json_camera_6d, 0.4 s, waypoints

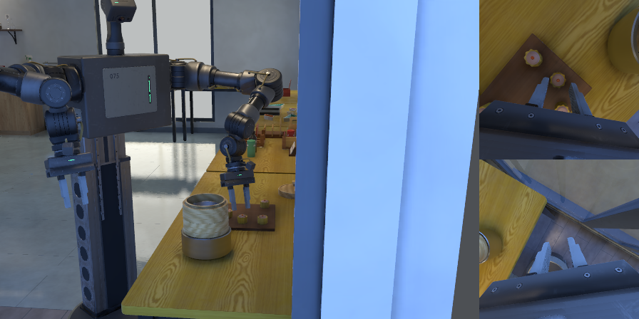R -422 109 1235, 18 98 1, -81 15 -57, 34. L 4 161 1651, 13 99 -4, -91 10 -40, 40. Camera 1382, 0 -97 -25
{"right": {"position": [-0.422, 0.109, 1.235], "rotation": [0.562, -0.098, -0.821, -0.808, 0.149, -0.570], "gripper": 0.034}, "left": {"position": [0.004, 0.161, 1.651], "rotation": [0.393, -0.089, -0.915, -0.910, 0.101, -0.401], "gripper": 0.040}}

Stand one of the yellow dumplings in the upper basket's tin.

{"right": {"position": [-0.422, 0.109, 1.235], "rotation": [0.561, -0.097, -0.822, -0.809, 0.149, -0.569], "gripper": 0.034}, "left": {"position": [0.010, 0.198, 1.651], "rotation": [0.400, -0.084, -0.913, -0.907, 0.109, -0.407], "gripper": 0.037}}
